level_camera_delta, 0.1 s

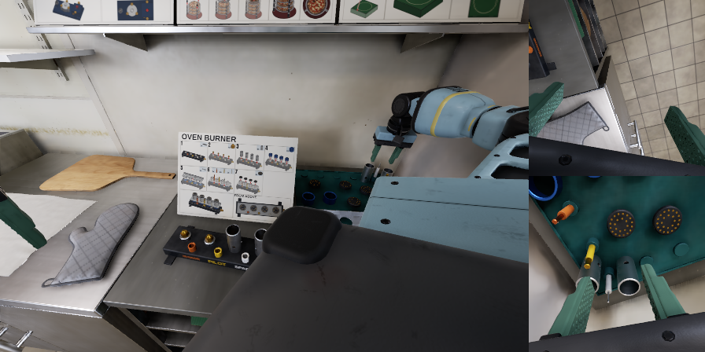R 441 369 616, 3 99 14, -97 0 26, 52. L -314 196 94, 0 100 0, -57 0 -82, 110. Base. Head -55 36. Camera 536, 0 59 81, 100 0 0

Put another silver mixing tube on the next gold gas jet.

R544517526502500499500 L500500500500500500500 B500500500 E501500
